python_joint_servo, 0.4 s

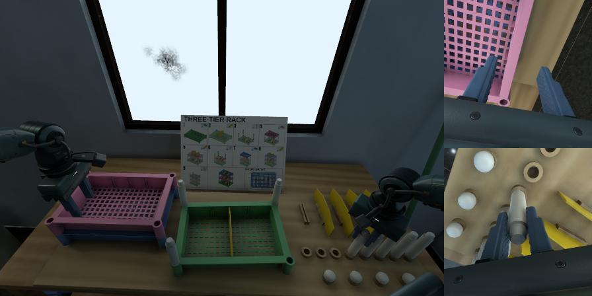R joints 90 99 -123 107 -101 58 -100, 269 -509 117, 0 0 -100, 93 36 0, 22. L joints 99 21 -124 64 -68 67 -77, 581 175 215, 0 0 -100, -92 39 0, 50. Torso joints 482. Base. Head -22 37. Camera 111 -32 665, 75 -29 -60, -37 -93 0
right.servo_j([1.572, 1.733, -2.153, 1.867, -1.757, 1.016, -1.750])
right.gripper.move(0.022)
left.servo_j([1.727, 0.364, -2.159, 1.115, -1.181, 1.171, -1.339])
left.gripper.move(0.050)
torso.move(0.482)
base.move(0.000, 0.000, 0.000)
head.move(-0.376, 0.640)

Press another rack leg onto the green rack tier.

right.servo_j([1.594, 1.804, -2.025, 1.957, -1.745, 1.173, -1.748])
right.gripper.move(0.000)
